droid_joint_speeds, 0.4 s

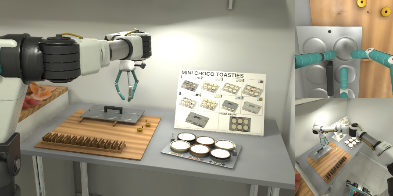R joints 90 38 -94 61 90 -86 -110, 719 -370 890, -2 -2 -100, -69 72 0, 30, tips 0 -22 200, 18 11 199, -19 11 199. Torso joints 346. Base. Camera -831 -408 1421, 95 -4 -32, -3 -100 1

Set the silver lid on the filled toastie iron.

[-0.01, -0.02, 0.01, -0.02, 0.00, 0.02, 0.03, 0.83, 0.000, 0.000, 0.000, 0.000, 0.000, 0.000, 0.000, 0.000, 0.000, 0.000, 0.000, 0.000, 0.000]
